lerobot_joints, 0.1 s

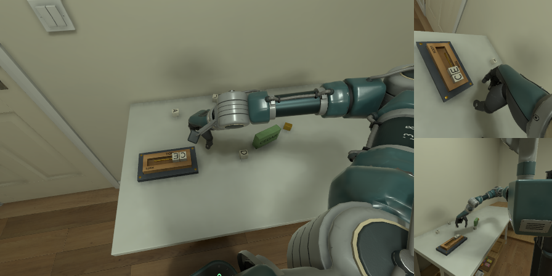R joints 90 75 -107 130 47 -54 58, 459 -210 89, 0 -1 -100, 98 21 0, 33, tips 15 14 124, 15 80 126, 6 44 74, -10 40 66, -22 39 59. Torso joints 664. Base. Head -29 52. Camera 118 -43 579, 54 -30 -79, -49 -87 0
{"j1.pos": 90.3, "j2.pos": 74.6, "j3.pos": -106.9, "j4.pos": 129.8, "j5.pos": 47.2, "j6.pos": -54.1, "j7.pos": 57.6, "grip.pos": 34, "thumb_x.pos": 15.2, "thumb_y.pos": 13.8, "thumb_z.pos": 124.2, "index_x.pos": 15.0, "index_y.pos": 79.6, "index_z.pos": 125.7, "middle_x.pos": 5.8, "middle_y.pos": 43.7, "middle_z.pos": 73.8, "ring_x.pos": -10.1, "ring_y.pos": 40.2, "ring_z.pos": 66.1, "little_x.pos": -21.5, "little_y.pos": 38.7, "little_z.pos": 59.3, "t1.pos": 664.0, "forward.pos": 0.0, "left.pos": 0.0, "turn_left.pos": 0.0, "pan.pos": -29.3, "tilt.pos": 51.6}

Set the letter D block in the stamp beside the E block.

{"j1.pos": 92.6, "j2.pos": 83.0, "j3.pos": -109.1, "j4.pos": 125.9, "j5.pos": 64.0, "j6.pos": -42.2, "j7.pos": 26.2, "grip.pos": 34, "thumb_x.pos": 15.2, "thumb_y.pos": 14.0, "thumb_z.pos": 124.2, "index_x.pos": 15.0, "index_y.pos": 78.9, "index_z.pos": 125.7, "middle_x.pos": 5.8, "middle_y.pos": 43.8, "middle_z.pos": 73.9, "ring_x.pos": -10.1, "ring_y.pos": 40.3, "ring_z.pos": 65.4, "little_x.pos": -21.1, "little_y.pos": 39.0, "little_z.pos": 59.4, "t1.pos": 664.8, "forward.pos": 0.1, "left.pos": 0.0, "turn_left.pos": 0.0, "pan.pos": -29.2, "tilt.pos": 51.6}
